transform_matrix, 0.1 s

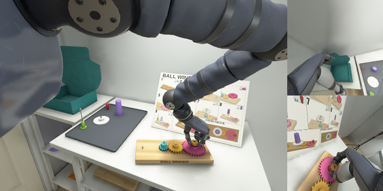R 321 -493 63, 1 0 -100, 2 -100 0, 20, tips 15 29 124, 24 64 125, 6 64 125, -10 40 59, -22 40 54. L 609 32 550, 0 0 -100, -100 0 0, 96, tips 15 12 123, 21 -106 124, 4 -106 125, -13 -107 122, -28 -104 102. Camera -181 -282 476, 92 -1 -39, -1 -100 0
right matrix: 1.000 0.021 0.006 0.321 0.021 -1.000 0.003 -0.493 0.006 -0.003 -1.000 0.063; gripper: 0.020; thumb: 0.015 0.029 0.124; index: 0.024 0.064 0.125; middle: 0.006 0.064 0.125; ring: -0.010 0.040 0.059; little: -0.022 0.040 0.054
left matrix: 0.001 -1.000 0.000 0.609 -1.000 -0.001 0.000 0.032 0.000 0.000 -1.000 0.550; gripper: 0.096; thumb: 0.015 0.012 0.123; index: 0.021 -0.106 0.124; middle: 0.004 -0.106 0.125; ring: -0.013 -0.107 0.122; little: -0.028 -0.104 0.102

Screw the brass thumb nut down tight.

right matrix: 0.979 -0.203 0.003 0.320 -0.203 -0.979 -0.001 -0.492 0.003 0.001 -1.000 0.063; gripper: 0.006; thumb: 0.015 0.031 0.123; index: 0.024 0.063 0.125; middle: 0.006 0.063 0.125; little: -0.021 0.040 0.054
left matrix: 0.000 -1.000 0.000 0.609 -1.000 0.000 0.000 0.032 0.000 0.000 -1.000 0.550
